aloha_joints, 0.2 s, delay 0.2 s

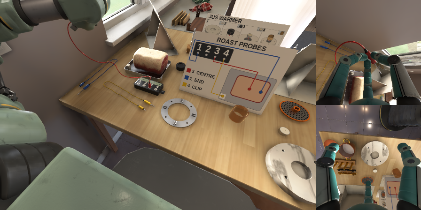R joints 113 81 -85 118 -132 147 96, 335 -430 1123, 0 0 -100, 42 91 0, 142, tips 0 -82 147, 71 41 147, -71 41 147. L joints 120 68 -106 118 98 -145 -28, 490 545 1213, 42 80 -43, 21 38 90, 8, tips 0 15 147, 8 -7 145, -8 -7 144. Torso joints 387. Base. Head 25 51. Camera 93 32 1416, 57 27 -78, 43 -90 0
[2.091, 1.192, -1.857, 2.063, 1.713, -2.534, -0.488, 0.06, 0.000, 0.015, 0.147, 0.008, -0.007, 0.145, -0.008, -0.007, 0.144, 1.968, 1.414, -1.484, 2.059, -2.307, 2.560, 1.682, 1.00, 0.000, -0.082, 0.147, 0.071, 0.041, 0.147, -0.071, 0.041, 0.147, 0.387, 0.000, 0.000, 0.000, 0.441, 0.890]

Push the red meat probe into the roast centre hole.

[1.942, 1.159, -1.924, 2.099, 1.456, -2.567, -1.000, 0.00, 0.000, 0.010, 0.144, 0.006, -0.004, 0.143, -0.007, -0.004, 0.143, 1.969, 1.414, -1.484, 2.059, -2.306, 2.560, 1.682, 1.00, 0.000, -0.082, 0.147, 0.071, 0.041, 0.147, -0.071, 0.041, 0.147, 0.387, 0.000, 0.000, 0.000, 0.441, 0.890]
